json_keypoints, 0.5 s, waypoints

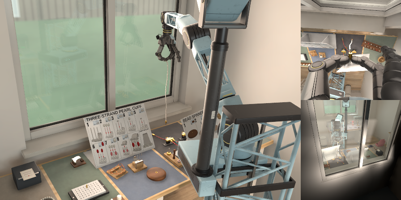R 856 130 521, 0 1 -100, 40 -92 -1, 2, tips 0 -15 159, 30 95 176, 0 10 161, -30 95 176. Camera -957 645 1054, 89 -21 -40, -21 -98 4
{"arm": {"points": [856.1, 129.6, 641.4, 851.1, 140.4, 521.4, 860.0, 120.0, 521.3], "thumb": [0.0, -15.4, 158.5], "index": [30.3, 95.5, 176.0], "middle": [0.0, 10.2, 161.1], "ring": [-30.3, 95.4, 175.6]}}

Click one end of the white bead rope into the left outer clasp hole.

{"arm": {"points": [743.0, 96.2, 510.2, 741.5, 99.4, 389.9, 749.4, 81.1, 390.9], "thumb": [0.0, -0.4, 148.4], "index": [30.3, 95.4, 176.1], "middle": [0.0, -13.6, 144.8], "ring": [-30.3, 95.3, 175.7]}}
